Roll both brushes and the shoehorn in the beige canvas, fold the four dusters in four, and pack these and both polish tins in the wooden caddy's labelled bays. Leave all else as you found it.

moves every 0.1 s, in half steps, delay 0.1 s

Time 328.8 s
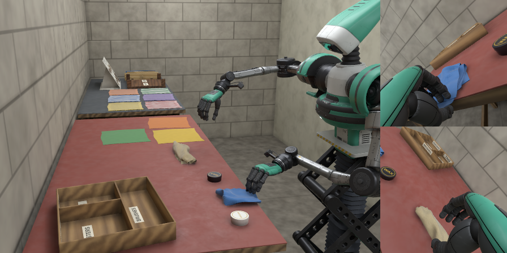C517 R524618680487599488430483430040t515519624i521574625m504575625r488575621l472577609e623564732 L559661579452582469569557545009t516467624i521443626m504442625r487444622l472443609e646633532

Lt499496500i500506499m500504500r500506499l500506500
L502500500t499495500i500507499m500505500r500506499l501506500
Lt500494500i500507499m500506500r500505500
Lt500494500i500507498m500505500
Lt500493500m500506500
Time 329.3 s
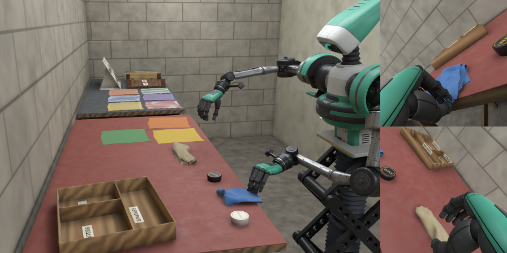C517 R524618680487599488430483430040t515519624i521574625m504575625r488575621l472577609e623564732 L559661579452582469569557545000t514463625i522450626m504448626r487453622l473451610e646633533

Lt501492499i499503499m500503499
Lt502484495i499507498m500504498
Lt503474490i498513495m501507496
Lt504469486i498517492m501509495
hold
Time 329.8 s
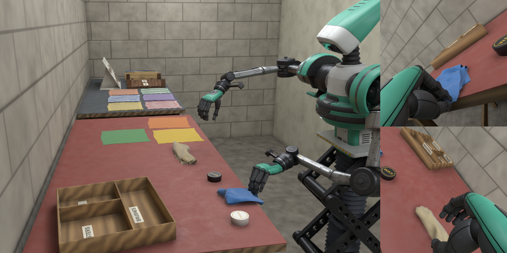C517 R524618680487598488430483430040t515519624i521574625m504575625r488575621l472577609e623564733 L559661579452582469569557545000t513459625i520450625m504450626r487453622l473451609e647633533

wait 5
L498500498
L498498498
L496492497500502498500
L496484497
L497480495500502498500
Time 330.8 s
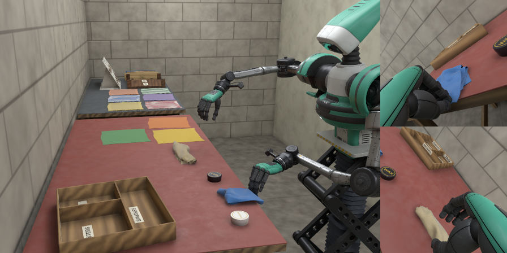C517 R524618680487599488430483430040t515519624i521574625m504575625r488575621l472577609e623564733 L559659579453583470570556545000t513458625i521451625m503450626r487453622l473451609e646633532

L497478495500502498500
L497476495502504498500
L495474495502504498500
L493470493502508498500
L490466488504514499500e495484464
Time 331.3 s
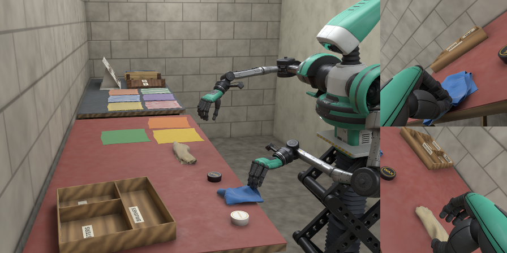C517 R524618680487599488430483430040t515519624i521574625m504575625r488575621l472577609e623564732 L558653578453584472572554543000t513457624i521451625m503450626r487453622l473451609e646632529

L487460483508518500500
L484456478508518500500
L484456480506518499500
L483458482506516499500
L487468485506512499500
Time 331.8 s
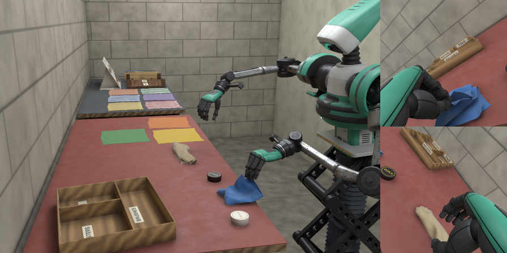C517 R524618679487599488430483430040t515519624i521574625m504575625r488575621l472577609e623564732 L554642573451586486579551534000t513457624i521451625m503450626r487453622l473451609e646626517

L492478490
L497488495502504500500
hold
hold
hold
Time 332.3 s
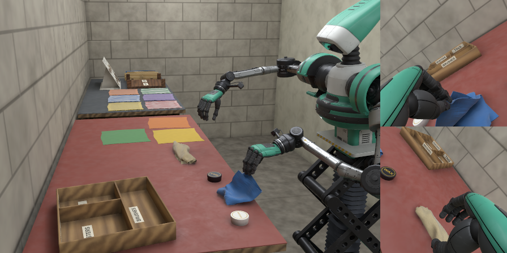C517 R524618680487599488430483430040t515519624i521574625m504575625r488575621l472577609e623564732 L552638572450586490581550531000t513457624i521452625m503450626r487453622l473451609e646625514

hold
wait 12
R500500498498500500500r500499500l500498500 L498496500
R501500496496502499500t500501500r500497500l500497500 L496490497500502500500
R503500495495504497500t501510499i500496500m500498500 L495480497500506500500
R504498491493504496500t500500501i500500501m500499500 L491472494502508500500
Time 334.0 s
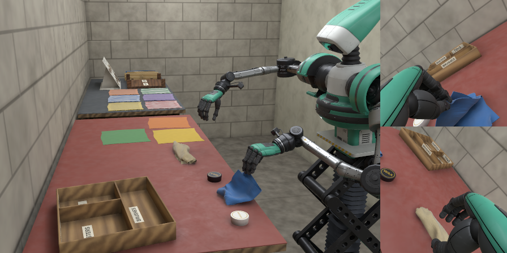C517 R524618679488598486429482432038t515522624i521573625m504574625r488573621l472574609e623564733 L551636571450586491581550530000t513457624i521452625m503450626r487453622l473451609e645624514

R503498486491506496500t500508499i500496500m500497500e500492500 L489464494502510498500e484486478
R504498482489508496500t499498501i500499500m500498500e500500500 L487458493502512498500
R506502479485508493500t500506499i500495499e502500502 L486454491502514498500
R506498479483508492500t500497500i500501500e500500502 L484448491504516499500
R507498477481510492500t500497500i500501500e502498500 L484444491504516501500
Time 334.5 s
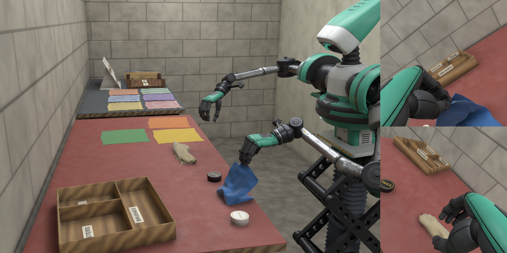C517 R525617673492596475424478439029t515526624i521569625m504572625r488572621l472574609e623564733 L547625569451587500585548521000t513457624i521452625m503450626r487453622l473451609e641618507

R508498473479512492500e502498502 L483442492504516501500
R510498471478512489500e502498502 L483442492502516498500
R510500471478512489500e502498502 L483444492502516498500
R508500469476514489500e502498502 L483444492504516499500
R509500465476514489500e502500502 L483446492504516499500
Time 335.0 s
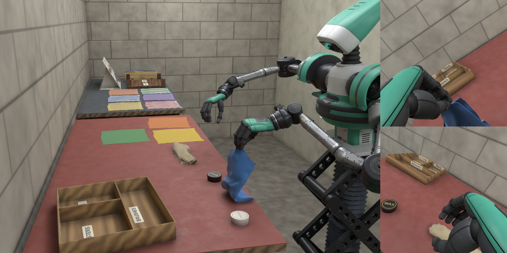C517 R528617665497590456415474454034t515522624i521571625m504572625r488572621l472574609e623564733 L543609568452587510588547509000t512457624i521452625m503450626r487453622l473451609e637610502

R511498466474514489500e502500502 L487450495504516501500
R512500464474514489500e498486500 L489454496504514501500e494488491
R509500465474514489500 L489456496502512498500e482484490
R514504454468518485500 L490458500500512498500
R515502448464520485500 L490458500500512498500
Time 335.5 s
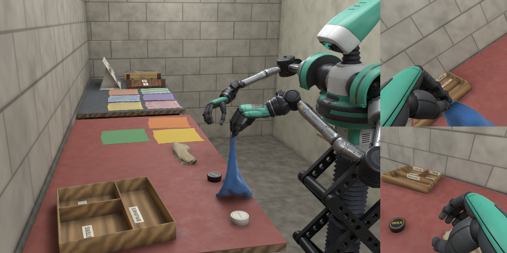C517 R530617655498577436407475472034t515522624i521571625m504572625r488572621l472574609e623563733 L539597567455587518589546499000t512457624i521452625m503449626r487453622l473451609e632605499

R513498458470516488500 L490454498502514498500
R512500464472514488500 L490454498502514498500
R513502464472514488500 L490454498500514500500
R512502464474514489500 L490456500500514498500
R511502466478514489500e504534501 L492458500500512498500
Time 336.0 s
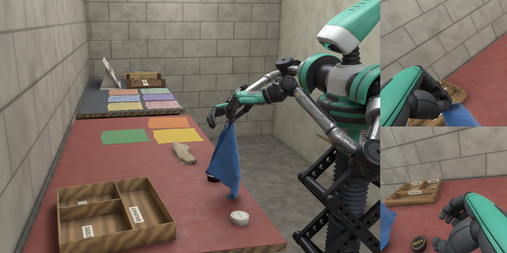C517 R533616643495558418402481492034t515522624i521571625m504572625r488572621l472574609e623567732 L537585567459588524589545487000t512457624i521452625m503449626r487453622l473451609e626599498

R511502467478514489500e507544497 L492456498500512498500
R512502470476514489500 L490456498500512498500
R510498469475512491500 L492458498502512498500
R510500469477512491500 L492460498502512498500
R510502473481512492500 L492462498500512498500
